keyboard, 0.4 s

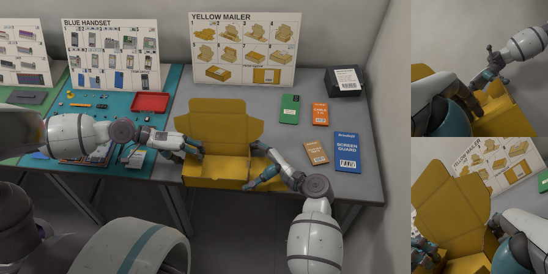R 40 949 584, -94 34 7, 7 0 100, 119, tips 22 -22 146, 29 141 143, 6 136 149. L -144 935 617, 49 87 -4, -87 49 7, 50, tips 21 -22 153, 30 -91 154, 6 -93 155. Base. Camera 986, -8 79 60, 99 10 0

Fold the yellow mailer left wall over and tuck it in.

R> d4 r2 s1 x4 thumb -1 7 0 index 1 -5 4 middle 0 -11 4 L> x16 thumb 0 1 1
